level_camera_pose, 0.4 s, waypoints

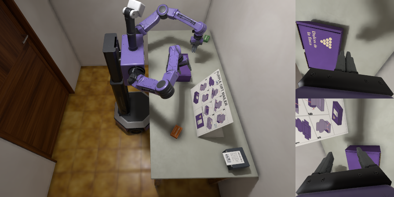R 276 989 880, 49 87 -4, -87 49 1, 73. L 387 1030 1142, -6 99 -11, 100 6 -1, 7. Base. Camera 1193, -1 85 53, 100 1 0
R569747470549587496413549501073 L597757535494599489600506499007 B500500500

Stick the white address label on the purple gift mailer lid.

R583736433555583492417555500073 L597757535494599489600506499008
